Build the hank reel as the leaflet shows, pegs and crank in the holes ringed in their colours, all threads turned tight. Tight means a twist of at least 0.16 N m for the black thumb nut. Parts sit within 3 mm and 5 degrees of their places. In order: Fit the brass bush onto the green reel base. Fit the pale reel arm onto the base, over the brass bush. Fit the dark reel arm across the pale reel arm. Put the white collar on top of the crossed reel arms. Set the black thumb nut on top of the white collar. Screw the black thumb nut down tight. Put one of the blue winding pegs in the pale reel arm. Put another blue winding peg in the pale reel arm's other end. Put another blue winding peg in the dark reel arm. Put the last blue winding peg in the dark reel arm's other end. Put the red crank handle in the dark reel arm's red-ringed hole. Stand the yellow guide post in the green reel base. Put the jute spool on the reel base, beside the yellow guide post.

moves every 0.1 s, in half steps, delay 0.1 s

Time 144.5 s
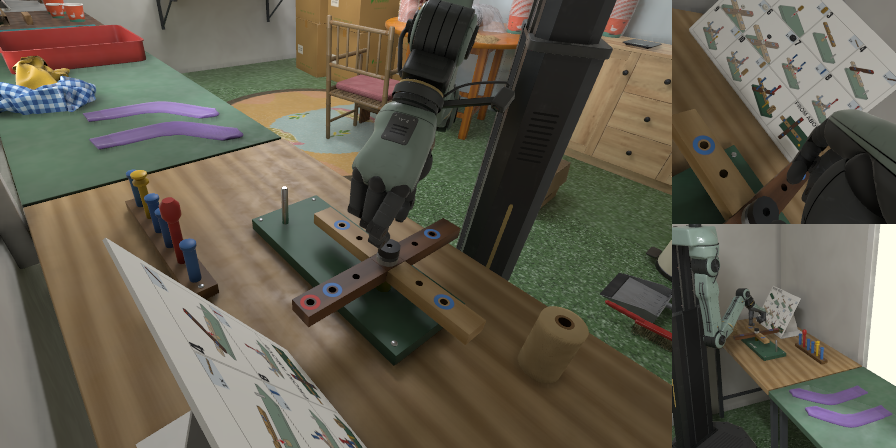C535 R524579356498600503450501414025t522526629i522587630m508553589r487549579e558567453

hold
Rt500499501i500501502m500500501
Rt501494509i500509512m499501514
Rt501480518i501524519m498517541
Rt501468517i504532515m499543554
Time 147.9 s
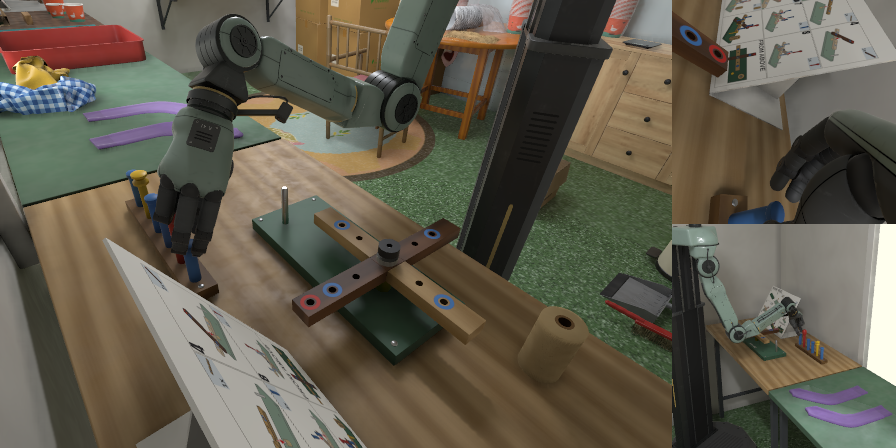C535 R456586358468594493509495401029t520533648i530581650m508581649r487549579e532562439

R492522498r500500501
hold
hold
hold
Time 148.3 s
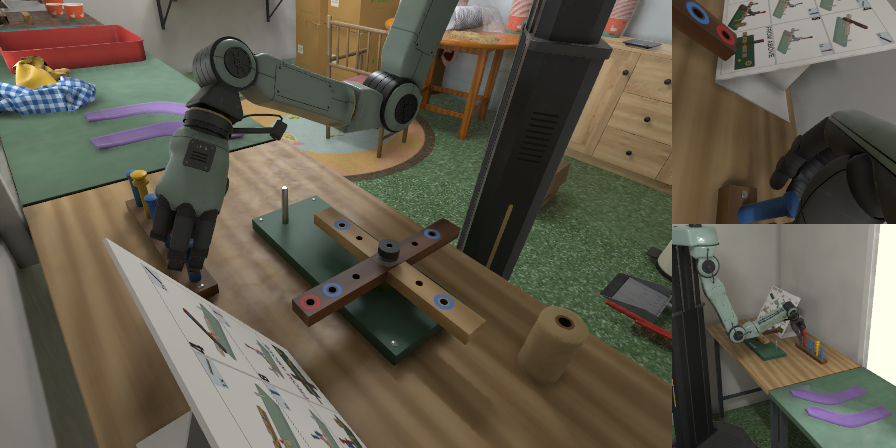C535 R454592357468594492509495401033t519530649i531582650m508582650r487549580e532562439

Rt500503500i500497500m500498500
Rt500506500i500494500m500495500
Rt500506500m500495500
Rt500506500i500494500m500495500
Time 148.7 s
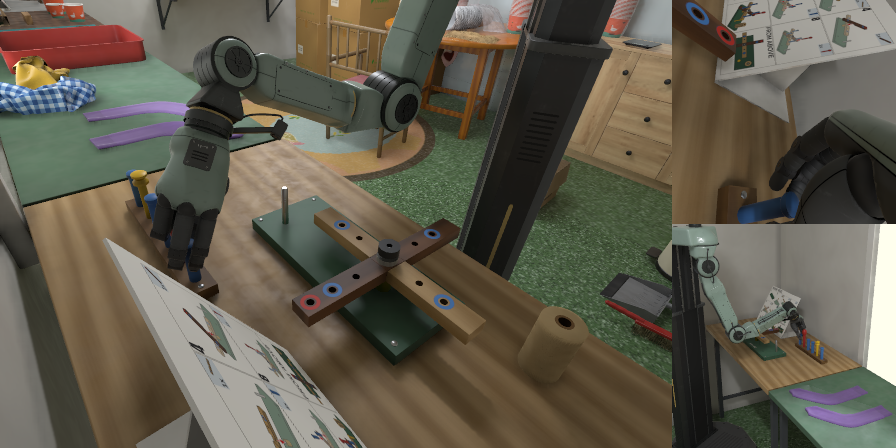C535 R454591357468594492509495401028t519533649i531579650m508580650r487549580e532562439

Rt500505500i500494500m500495500
Rt500505500i500494500m500495500
Rt500505500i500494500m500495500
Rt500505500i500494500m500495500
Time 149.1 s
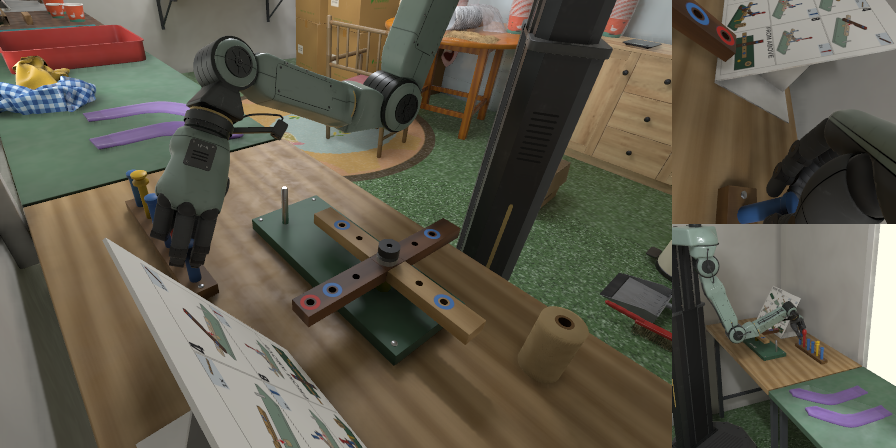C535 R454591357468594492509495401013t519540649i531571650m508573650r487549580e532562439

Rt500500499i499499500m500495500
Rt501505498i499497499m500499499
R500502500t501509497i499496498m500498498r500500497
Rt501510497r500500496
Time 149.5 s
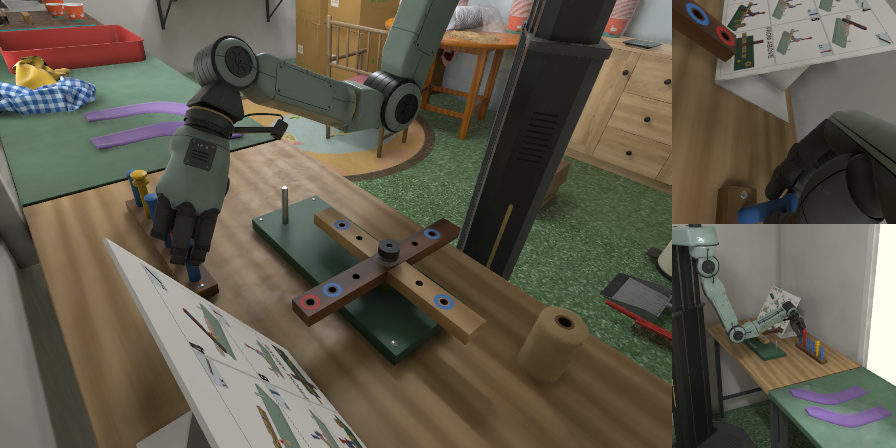C535 R454591357468594492509495401011t519540649i531569651m508570650r487549580e532562439

R500498500t501509498
R500482500r500500497
R504468499r500500497
R521466496502496500500m500496498r500500497
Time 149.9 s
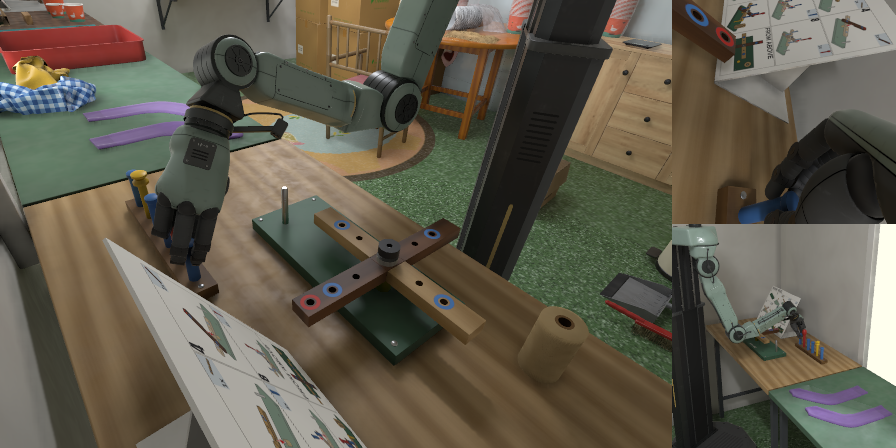C535 R454590357468594492509495401010t519542649i531569650m508571650r487549575e532562439

R543468490502494500500r500501497
R568466485500490498500r500501497
R587466481500486498500i499495499r500501497
R594466478500482498500t501509497i499495498r500501497
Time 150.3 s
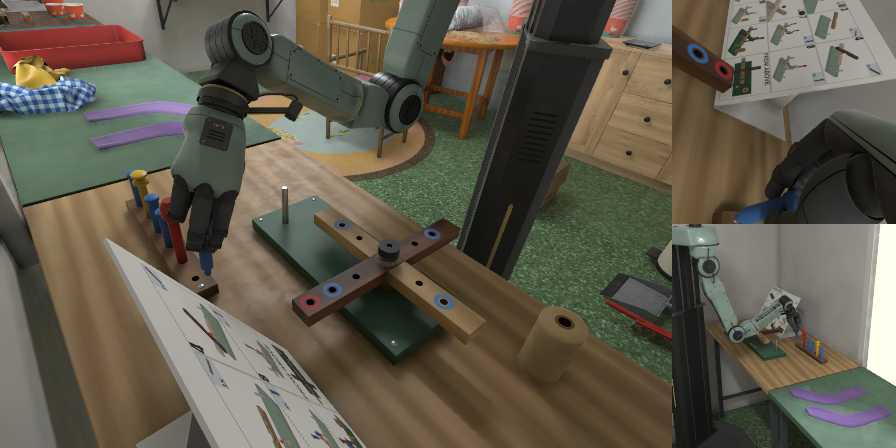C535 R463582355468594491514496401009t519542649i531569650m509571649r487550571e534562439

R596468476501480496500t501510497i498494498
R596470476501478496500r500501498
R598472477501476496500r500501499
R598474477501476496500i499494498
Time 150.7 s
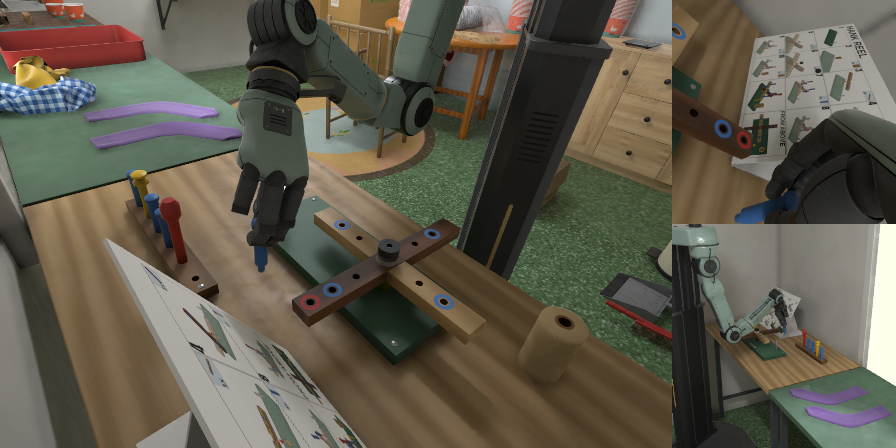C535 R484575350471595487528496404009t519542648i531569650m509571649r487551568e540563439

R598476477501476496500
R598478477501476496500
R600480477503476496500
R601482475503476496500
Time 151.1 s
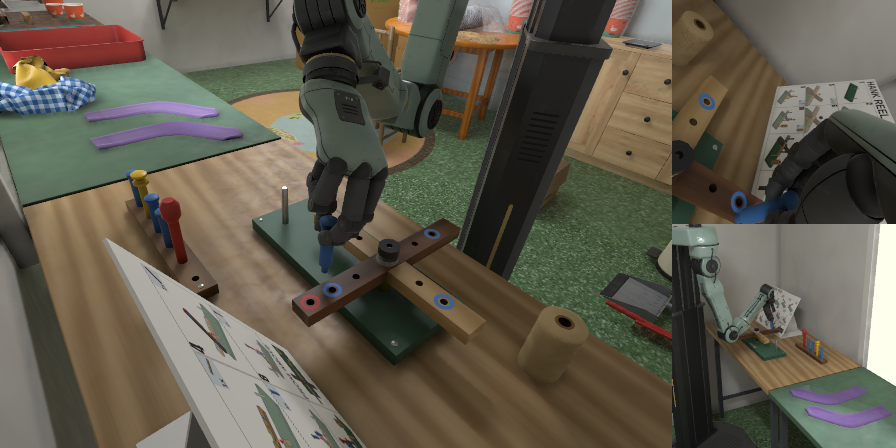C535 R506570345475595483544496411009t519542648i531569650m509571649r486551568e544564437

R601488475501478496500
R601496475501480496500
R596504476500484498500
R579516481500488498500
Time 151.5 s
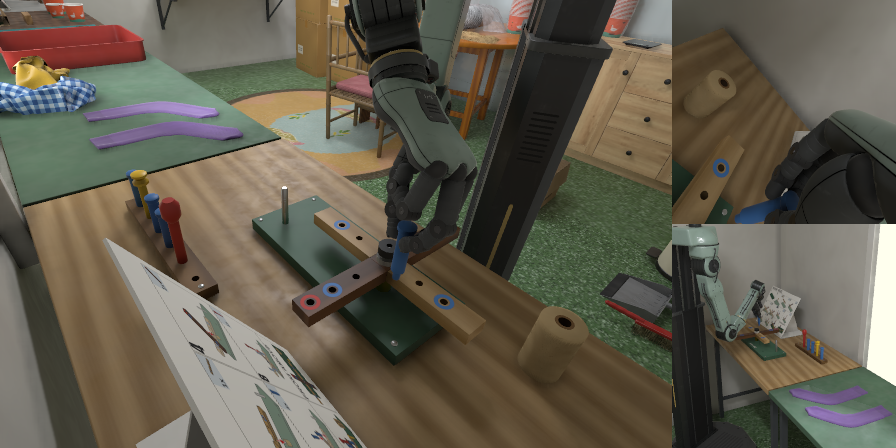C535 R529567339479596481559497419009t519542648i531569650m509571649r486551568e548564434

R558524487500490498500
R530516494
R509506498
R500500500498500498500
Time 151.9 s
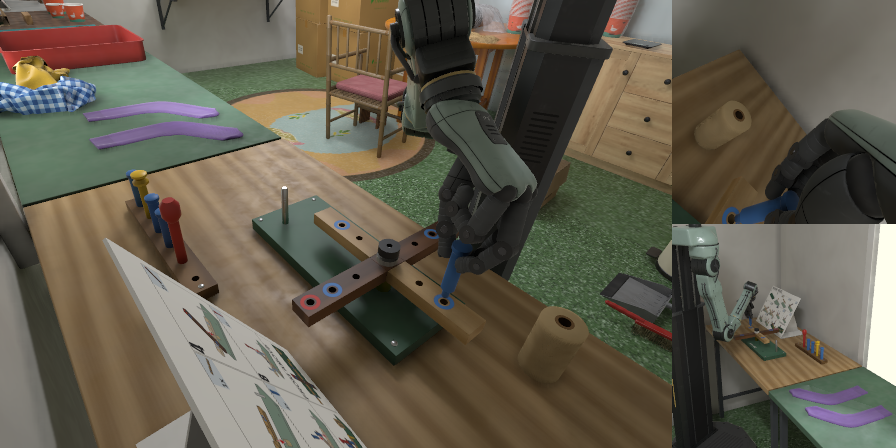C535 R542571336481596480564497423009t519542648i531569650m509571649r486551568e551564435

hold
R500500500
R498506502498500498500
R498510502499500496500
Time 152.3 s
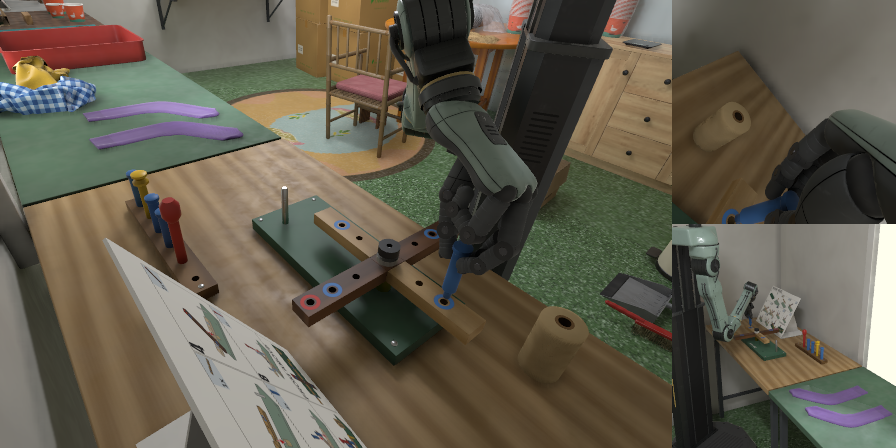C535 R542571336481596480564496423009t519542648i531569650m509571649r486551568e551564435

R498512502498500498500
R498512500
R500510500
R500508500
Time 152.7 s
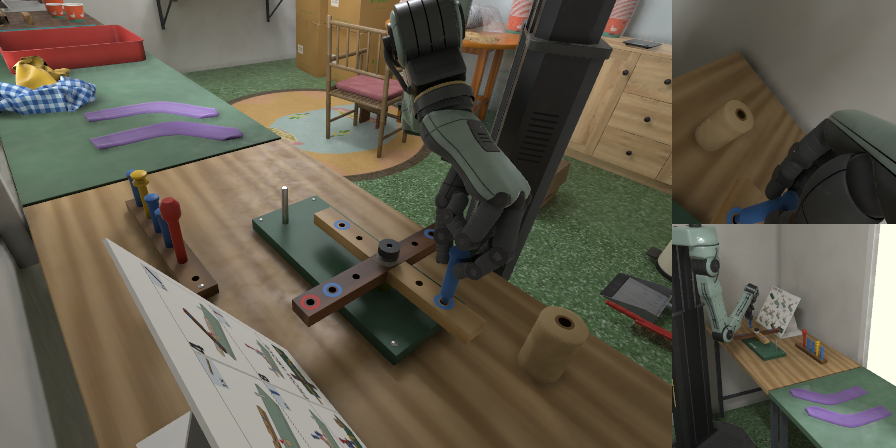C535 R542573336483596479564494423009t519542648i531569650m509571649r486551568e552565437

R500508500
R500508500
hold
R500502500
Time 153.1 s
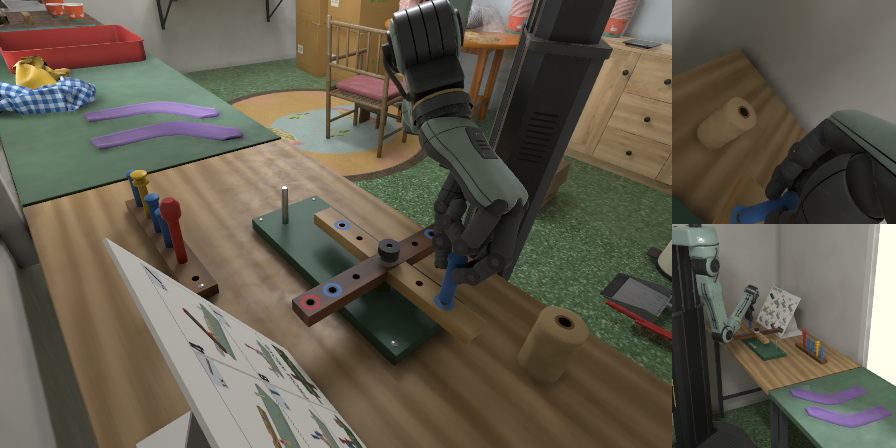C535 R542575336483596479564494423009t519542648i531569650m509571649r486551568e552565438

hold
hold
R500506500
R502512502
hold
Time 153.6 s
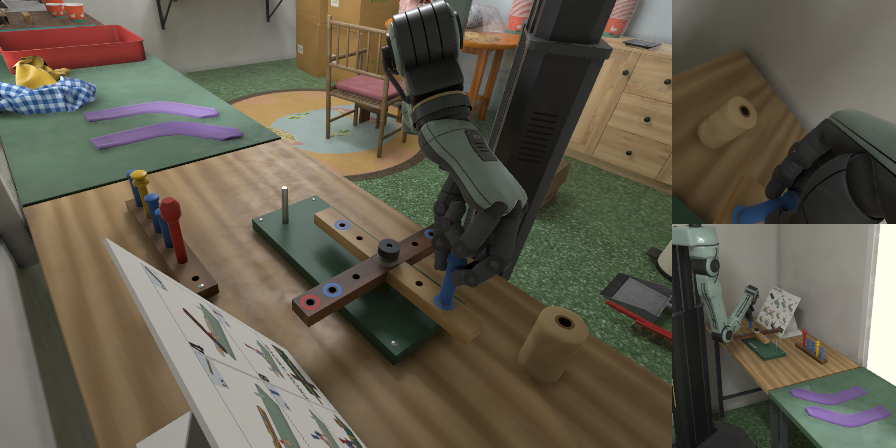C535 R542576336483596479564494423009t519542648i531569650m509571649r486551568e552565438

R500502500
hold
hold
R500500500t502507498i499495498m499497499
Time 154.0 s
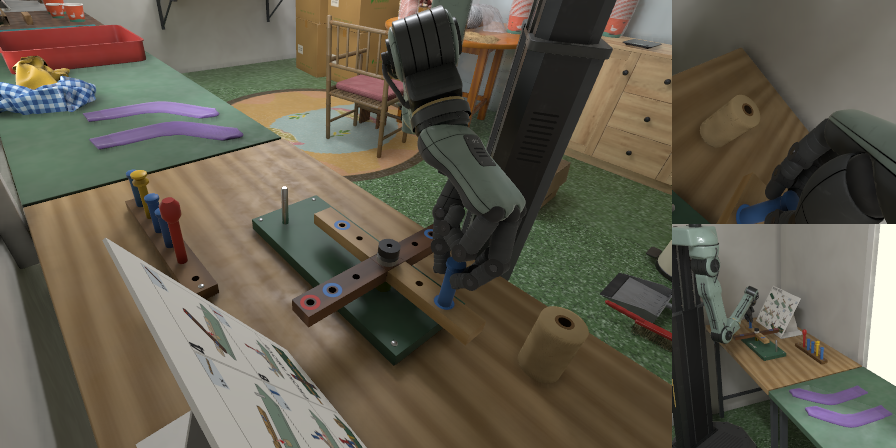C535 R542577336483596479564494423009t519542648i531569650m509571649r486551568e552565439

Rt501502500i500498500m500499500
Rt500499500i500501500m500501500
hold
Rt500499500i500501500m500501500
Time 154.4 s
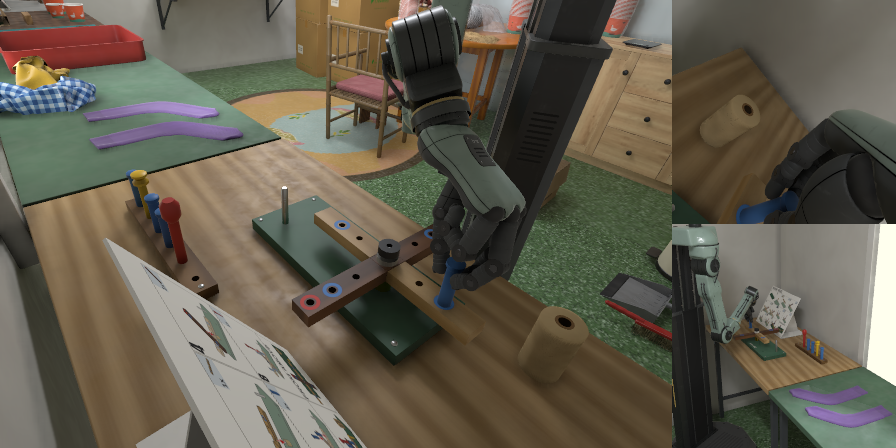C535 R542577336483596479564494423012t519540649i531570650m508572650r486551568e552565439

Ri500501500m500501500
Rt500497500i500503500m500503500
Rt500493500i499509500m500507500r500499503
Rt500492500i499510500m500509500r500498507
Rm500506500r500497508
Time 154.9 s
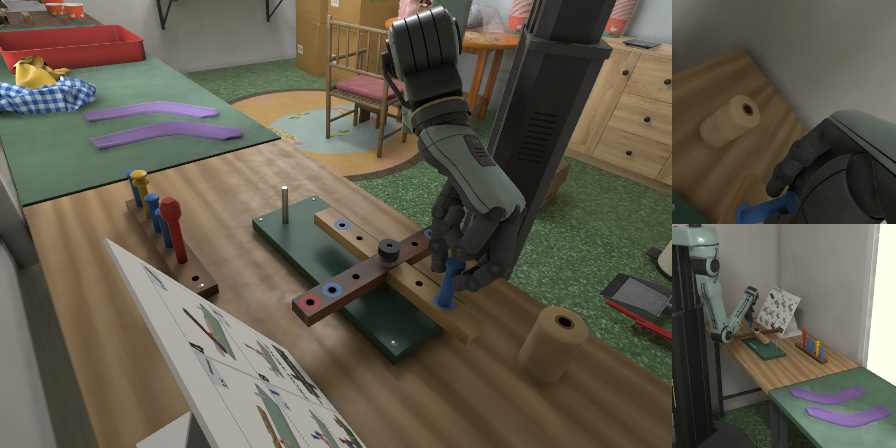C535 R542577336483596479564494423022t519536649i531576650m508577650r487551569e552565439

Rr500498507
Rr500499505
hold
Rr500500502
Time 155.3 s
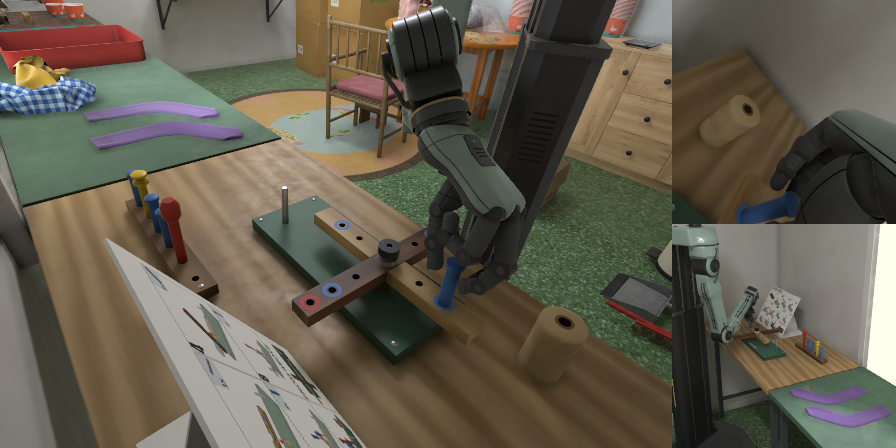C535 R542577336483596479564494423031t519532649i530582650m508581650r487548578e552565439

hold
hold
R503480505t501499500m500501500
R507456507
R498442502500504498500
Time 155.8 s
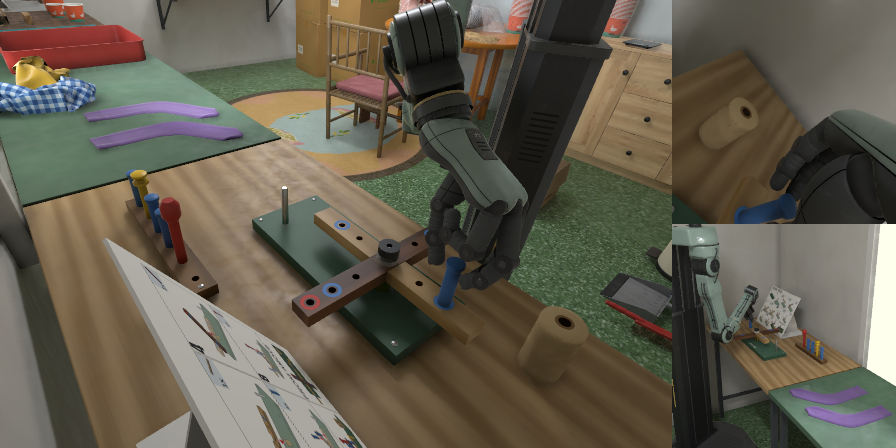C535 R542574337483596478564494423032t519531649i530582650m508582650r487548579e552565439

R481436492502512498500
R452428486501520496500
R423424487502528492500
R401434495500534492500
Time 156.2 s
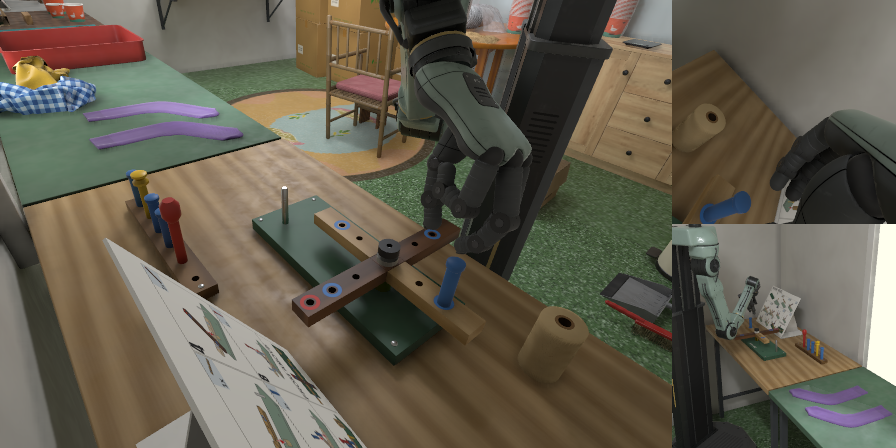C535 R535559335483597481555493417032t520530649i530582650m508582650r487548579e548563430

R391450505496538491500
R387464516492542490500
R384474522489546492500
R381486523491550494500
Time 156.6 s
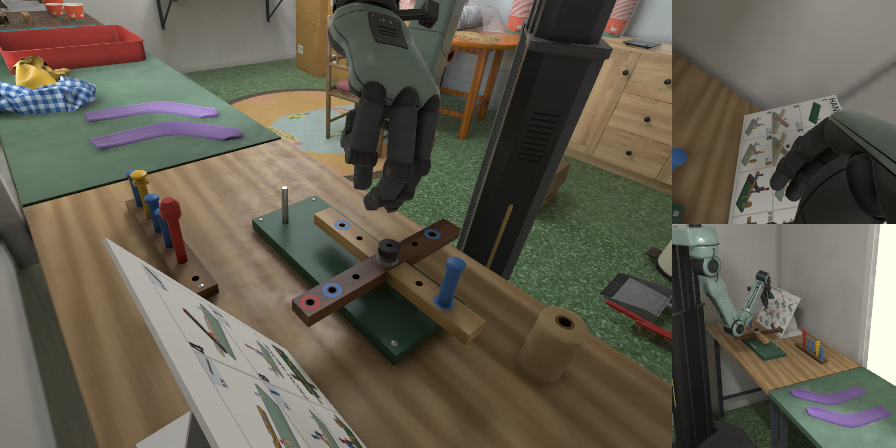C535 R511549337486597482527486405033t520530649i530582650m508582650r487548579e539559424

R382494528493550496500
R384504530496552497500
R385512532502554498500
R389518537506554501500
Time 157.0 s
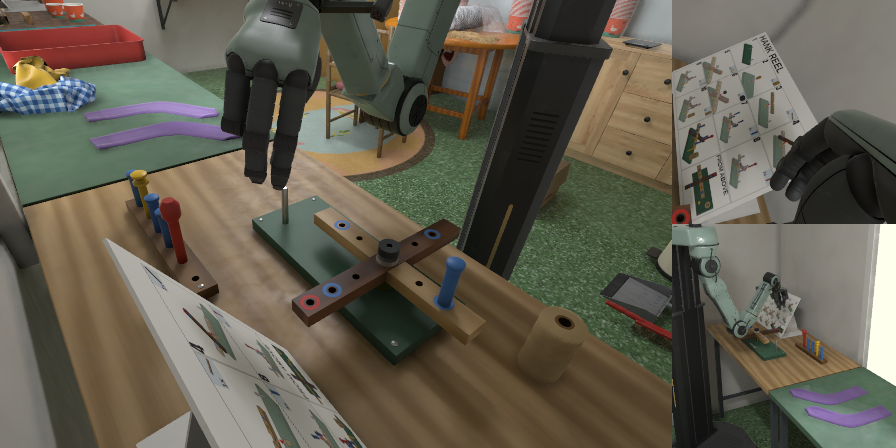C535 R485548344483597484488482402033t520530649i530582650m508582650r487548580e533559428

R390526539509552504500
R396536540515552505500
R400546543522552504500
R409558549523548507500
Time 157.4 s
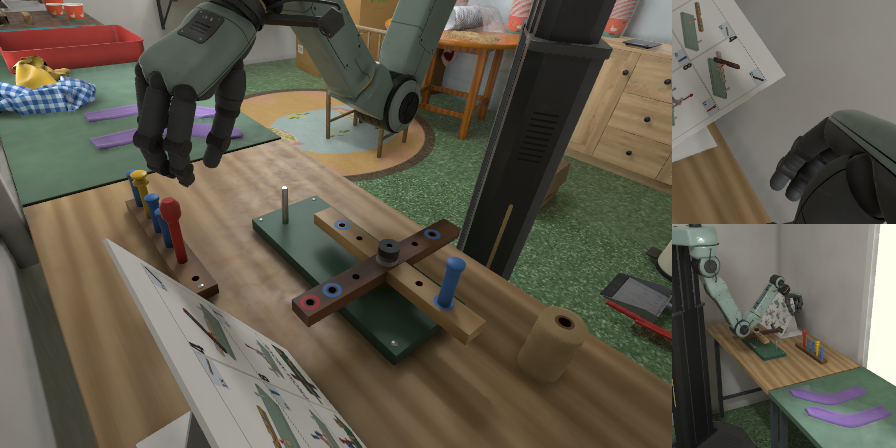C535 R461554353479598500450490414033t520530649i530582650m508582650r487548580e529558428

R418566553521544508500
R436578557515540509500
R451586560510534510500
R469584553506524509500
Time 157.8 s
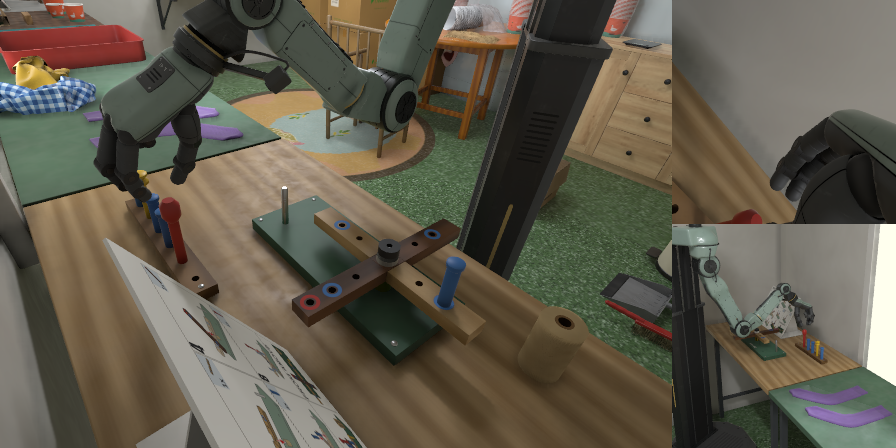C535 R444570366479596520425497434033t520530649i530582650m508582650r487548580e528558429

R486574542503516507500
R493562527501508504500
R493552517
R489546512
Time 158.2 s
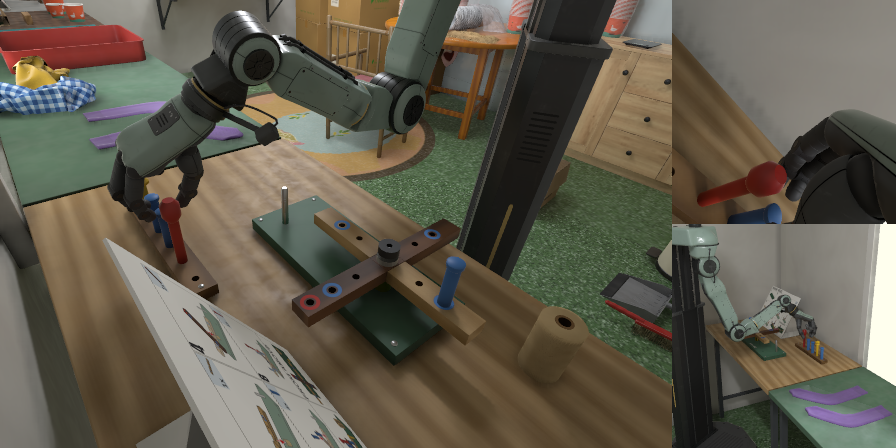C535 R440584374478595524419496442033t520530649i530582650m508582650r487548580e533561435

R492542511
R495524505
hold
R500500500
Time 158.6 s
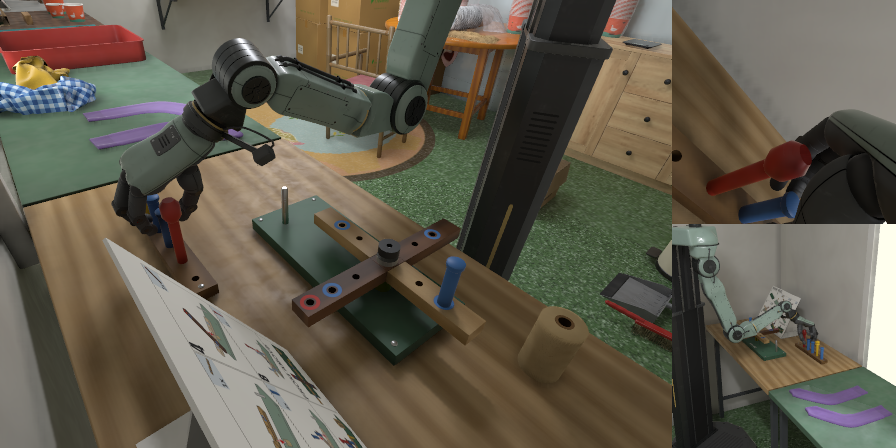C535 R438591376478595524419496442033t520530649i530582650m508582650r487548580e535562438

hold
Rt500503500i500497500m500498500
Rt500506500i500493500m500495500
hold
Rt500505500i500493499m500495500
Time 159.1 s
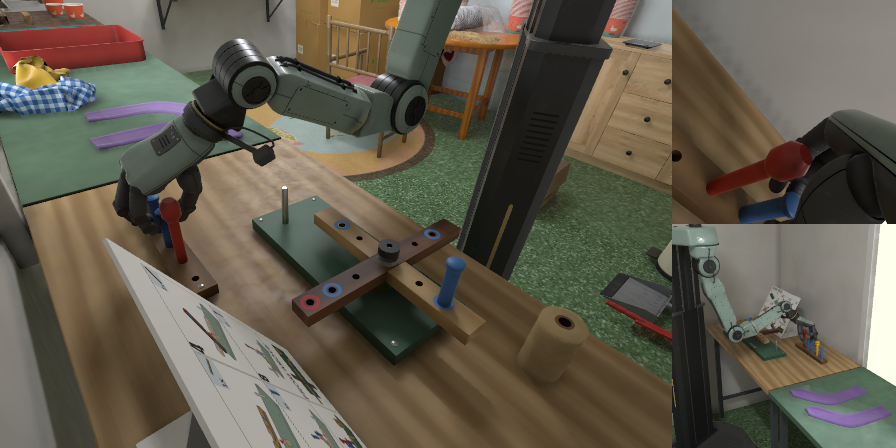C535 R438591376478595524419496442023t520535649i530576651m508578650r487548580e535562438

Rt500505500i500493500m500495500
Rt500505500i500494500m500495500
Rt500505500i500495500m500495500
Rt500502500i500498500m500495500
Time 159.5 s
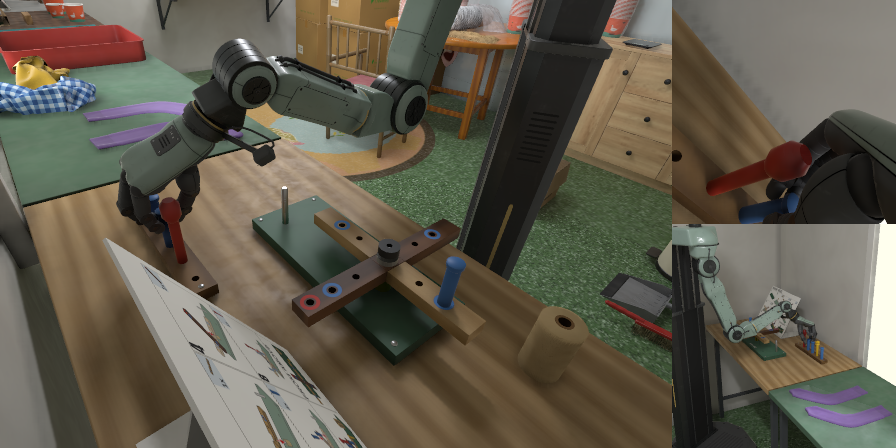C535 R438591376478595524419496442013t520540649i531570651m508573650r487548580e535562438

Rt500500499i500499499m500495500
Rt500505499i500497499m500499499
Rt500510497i499495498m499499498r500501498
Rr500500496
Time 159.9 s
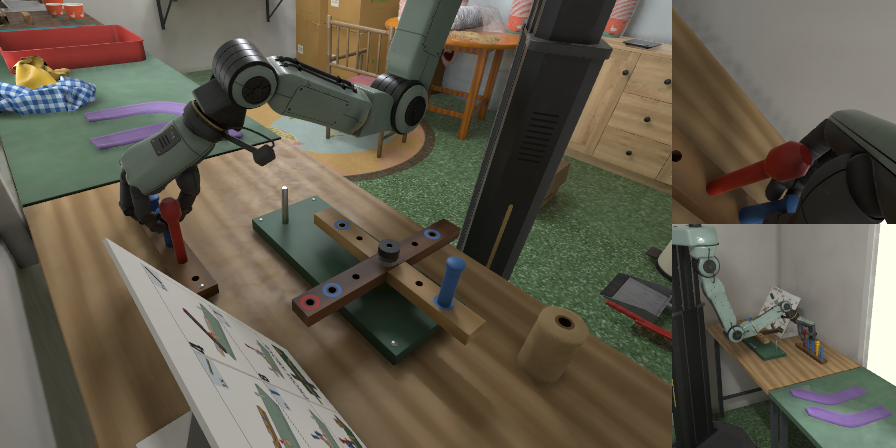C535 R438591376478595524419496442011t520540649i531568650m509571650r487548579e535562438

R502498500m500497499
R502482500t501507498m500496499r500500496
R500464500r500500497
R502446500r500500497
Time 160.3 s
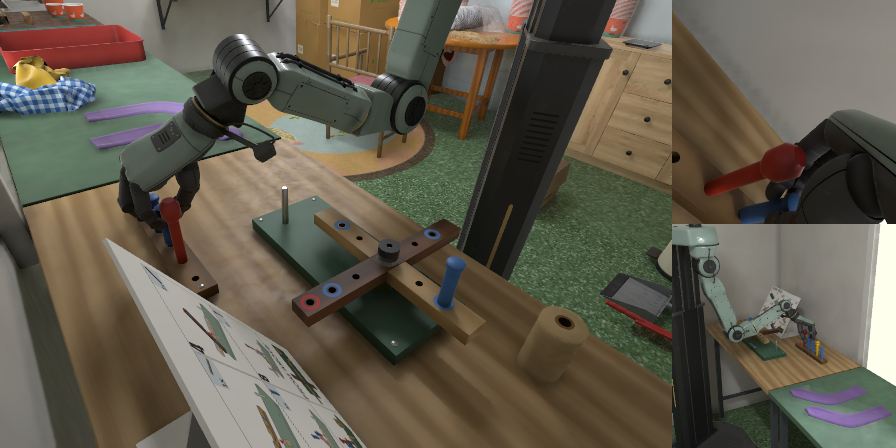C535 R439589376478595524419496442010t519541649i531568650m508571650r487548575e535562438

R510436500500498500500t501508498r500501497
R533424500500496500500i499495499m500496498r500501497
R555418501500496498500t502510498r500501497
R578428499498494498500t502511497i499494498m500495498r500501497
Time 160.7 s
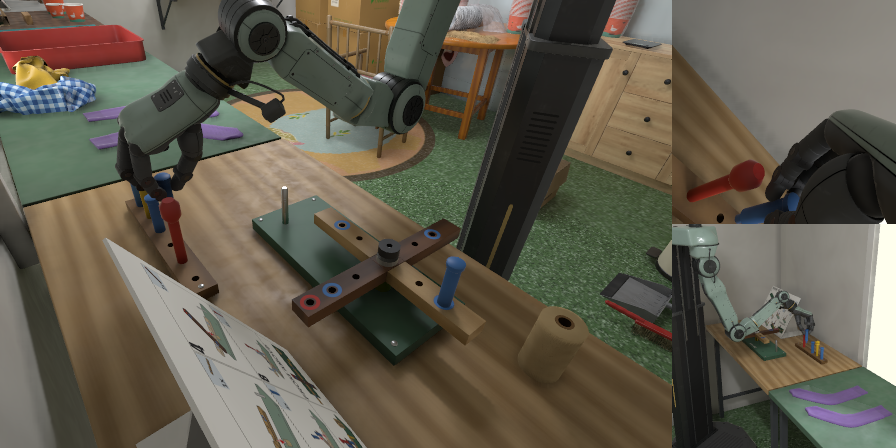C535 R443574376477595523420495440009t519541649i531568650m508571650r487549571e533561436

R590444500498494498500
R600462500501494496500r500501498
R606474501501494496500
R608486499499494496500
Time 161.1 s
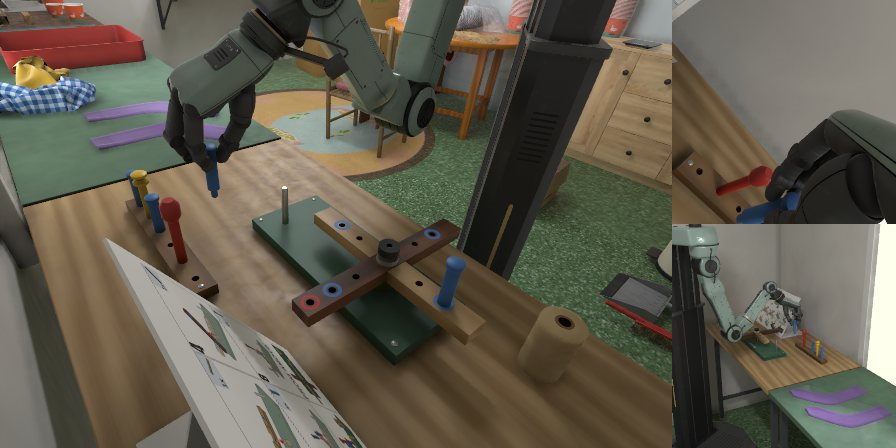C535 R464562376477595520423495436008t520542649i531567650m508571650r487551568e539563436

R608494499499494496500
R610504500499492496500
R608512501498492498500
R608524501500494498500
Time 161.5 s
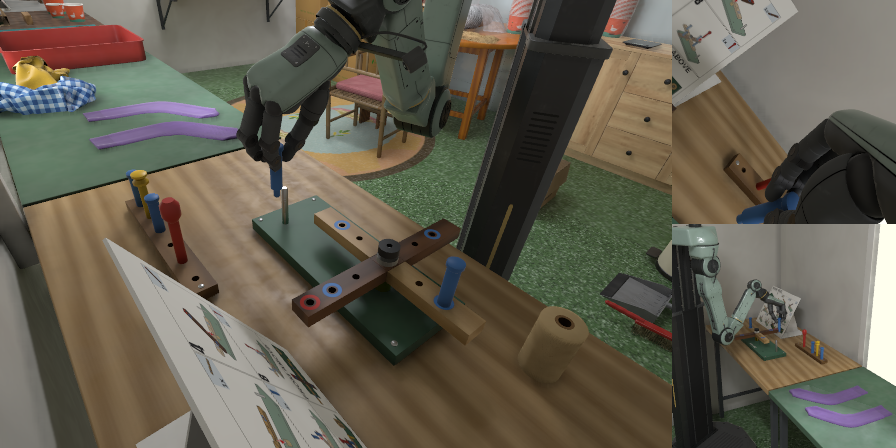C535 R488562376477596518427495432008t520542649i531567650m508571650r487551567e549566442

R602532500501496496500
R582538498499496496500
R559540500
R531526500
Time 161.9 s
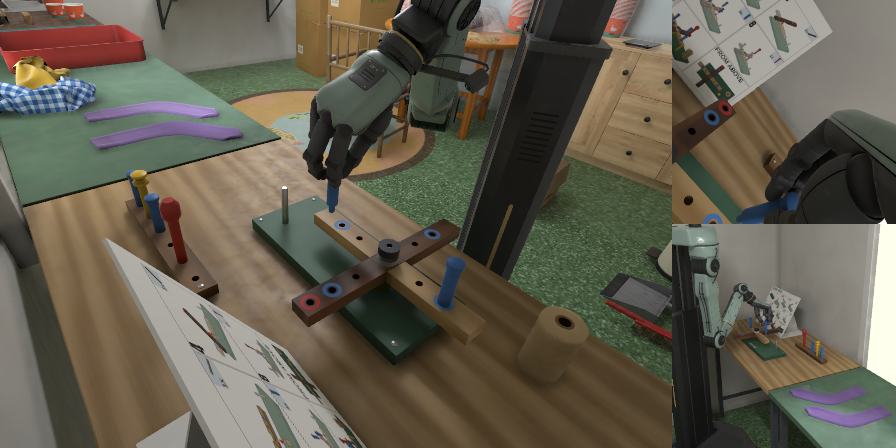C535 R509569375477596516429495430008t520542649i531567650m508571650r487551567e558568456

hold
hold
hold
R502504500500500498500
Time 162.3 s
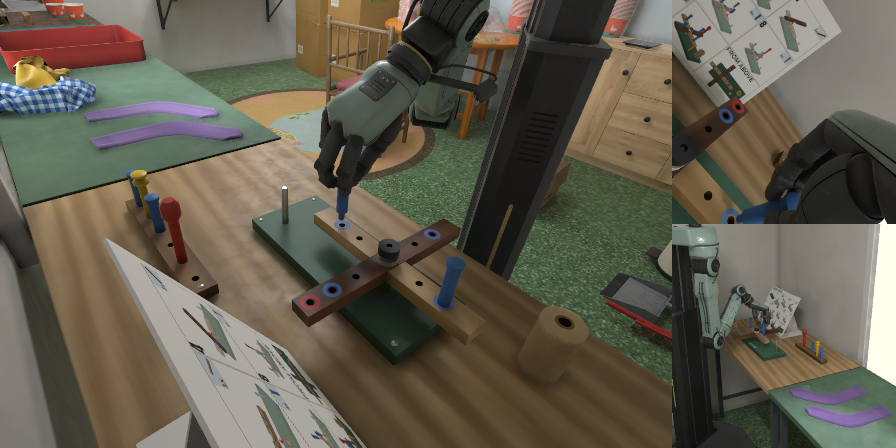C535 R510571375478596516429496430008t520542649i531567650m508571650r487551567e559568456

R502508498
R502510498500500498500
R502510500
R500512500
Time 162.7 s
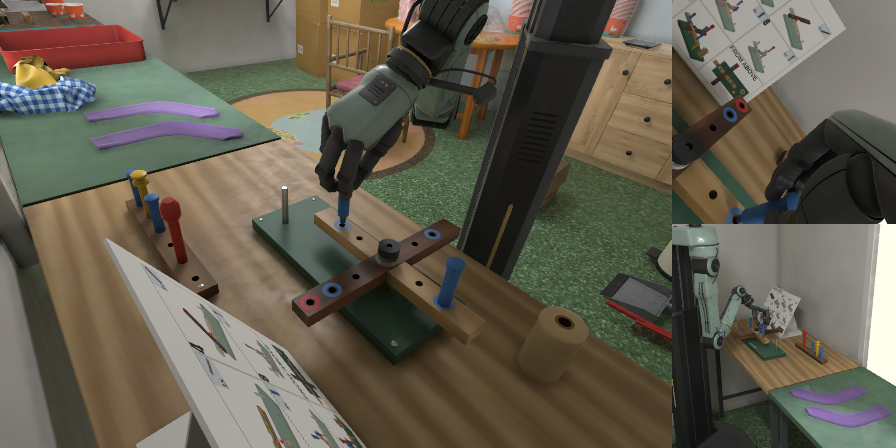C535 R510572375479596517429497430008t520542649i531567650m508571650r487551567e559568457

R500514500
R500514500
R500512500
hold
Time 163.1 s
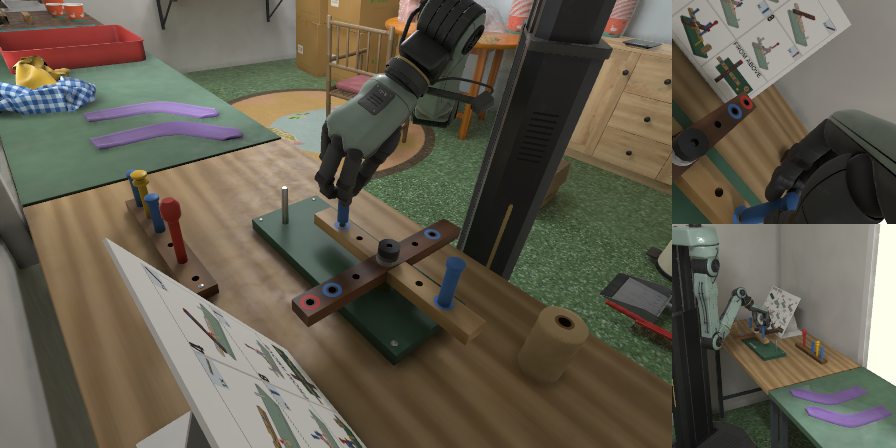C535 R510576375479596517429497430008t520542649i531567650m508571650r487551567e559568459

hold
hold
R500506500
R500512500
hold
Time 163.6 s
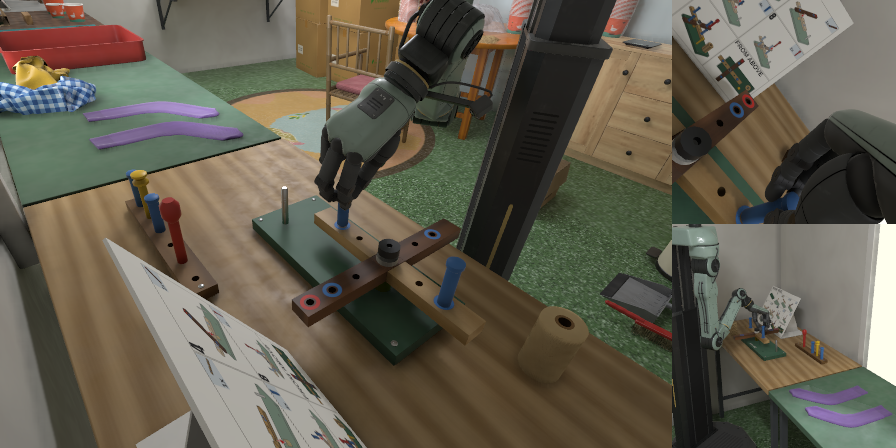C535 R510577375479596517429497430008t520542649i531567650m508571650r487551567e560568459

R500502500
R500500500
hold
Rt501507498i499496499m500496498r500501500
Rt500502499i500499499m500499499
Rt500499500i500501500m500501500r500499500
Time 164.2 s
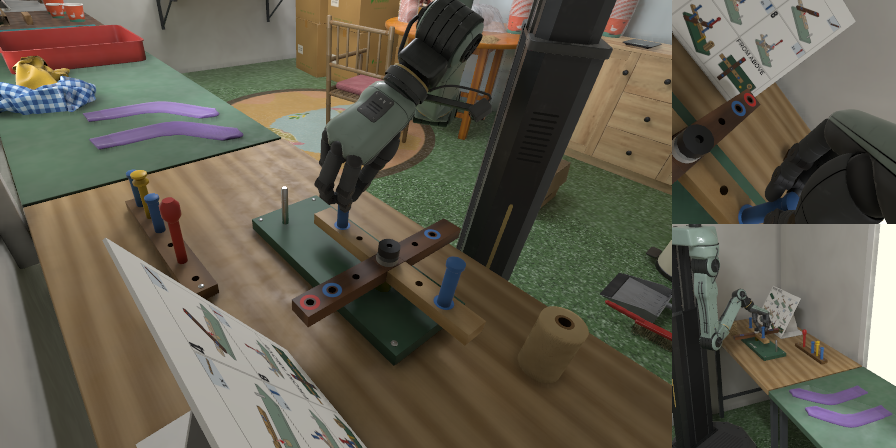C535 R510577375479596517429497430009t520542649i531568650m508571650r487551567e560568460

Rr500499500
Ri500501500m500501500
Rt500499500i500501500m500501500
Rt500497500i500503500m500503500
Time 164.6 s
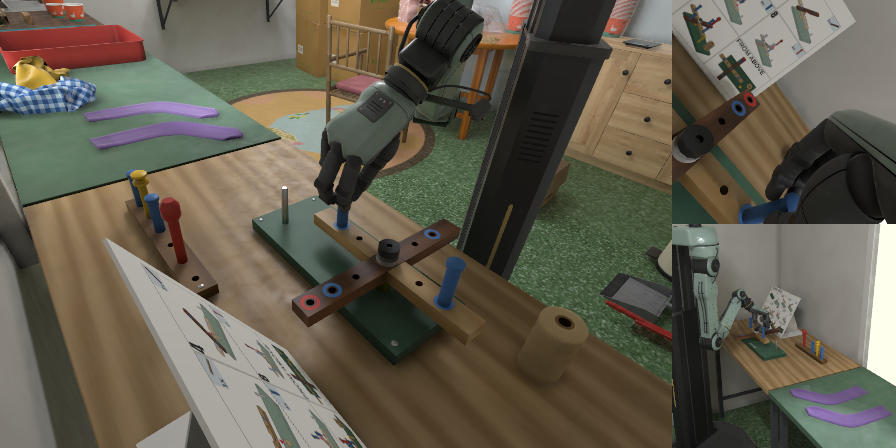C535 R510577375479596517429497430012t520540649i531569650m508573650r487550567e560568460

Rt500493500i500510500m500507500r500499504
Rt500491500i500512500m500509500r500499506
Rt500494500i500509500m500506500r500499506
Rm500502500r500499507
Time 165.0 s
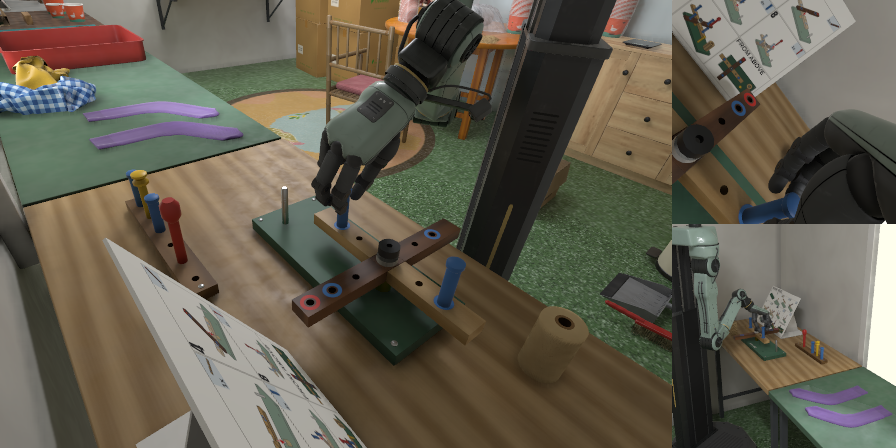C535 R510577375479596517429497430029t519533649i531579650m508581650r487549572e560568460

Rr500499506
hold
Rr500500502
Rr500500501
Rr500500501
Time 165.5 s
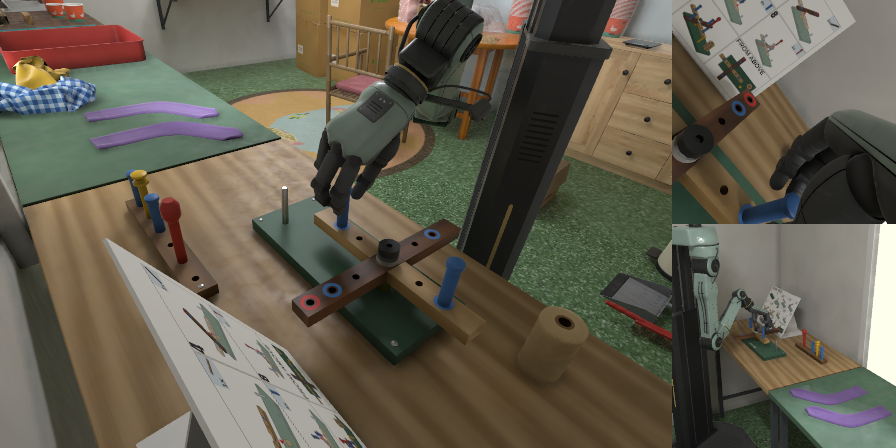C535 R510577375479596517429497430032t519531649i531581650m508582650r487548579e560568460

hold
R500498500t500499500i500501500m500501500
R505480497
R505460493
R491452496498496500500
R469454500498492500500
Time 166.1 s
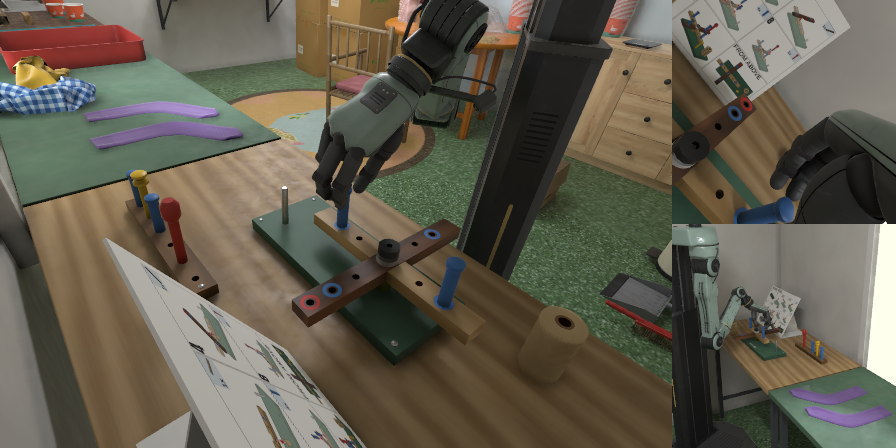C535 R511573374479596516429496430033t519530649i531582650m508582650r487548580e559568457

R445470507496488499500
R428484512494484499500
R422494515492482500500
R424502515491480502500
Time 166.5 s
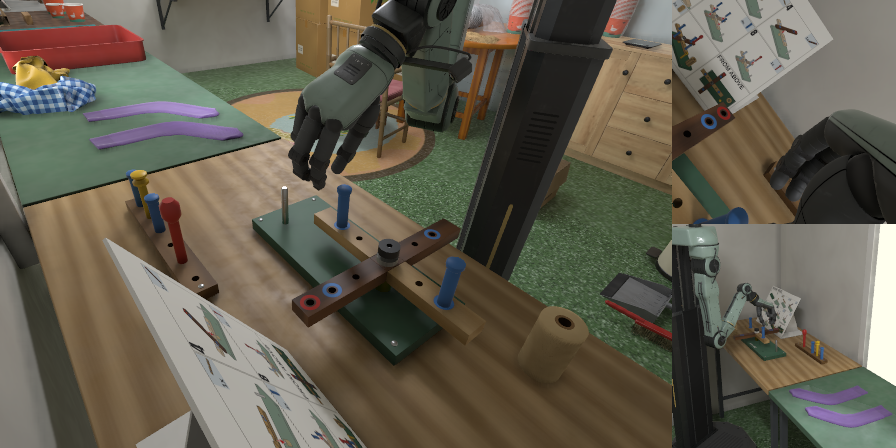C535 R500566375479597511436495424033t519530649i531582650m508583650r487548580e556567453

R425506516491478502500
R420510515495476503500
R411516515503474507500
R405522516507472507500
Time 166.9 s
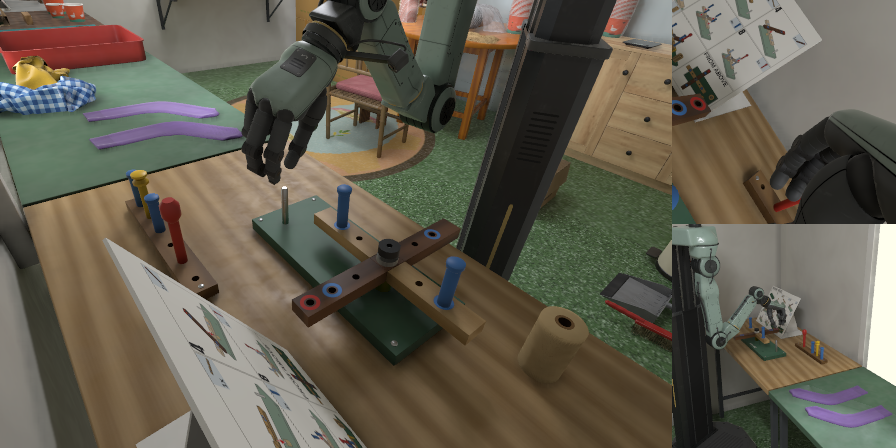C535 R483567378477597503450490414033t519530649i531582650m508583650r487548580e554567453

R403524515507470507500
R403524517507470507500
R403528517509472508500
R403530517507474507500
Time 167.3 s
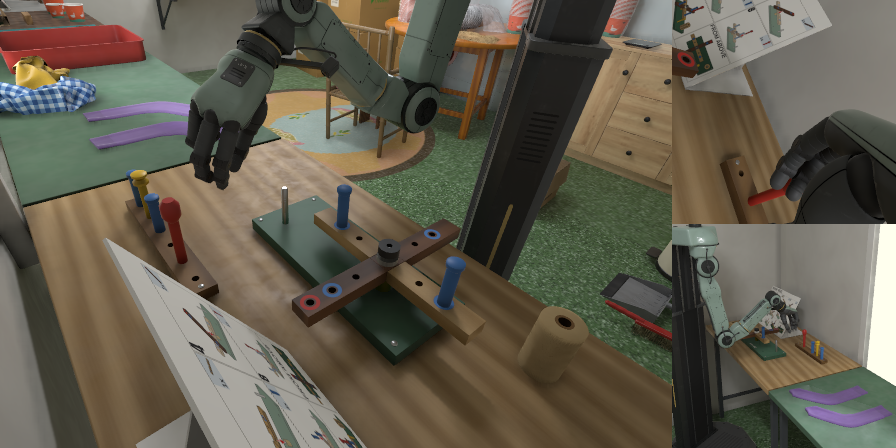C535 R461572382472596502471493405033t519530649i531582650m508583650r487548580e542566449

R405532516505476507500
R416532514503480505500
R430530513502486502500
R449534508
